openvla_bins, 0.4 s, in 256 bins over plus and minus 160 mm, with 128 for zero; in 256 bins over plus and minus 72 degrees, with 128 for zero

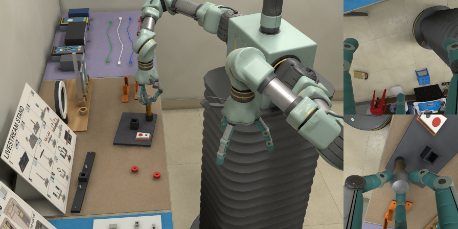R -97 -63 1862, 2 81 59, -100 -3 7, 29, tips 0 -23 146, 19 12 146, -19 11 146. L 174 76 1208, 1 81 59, -35 -55 76, 142, tips 0 82 147, 71 -41 147, -71 -41 147. Base. Camera 1959, -1 -81 -59

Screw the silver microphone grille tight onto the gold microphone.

128 127 128 129 189 173 26 128 128 128 128 128 128 128 128 128 128 128 128 128 128 128 255 128 128 128 128 128 128 128 128 128 128 128 128
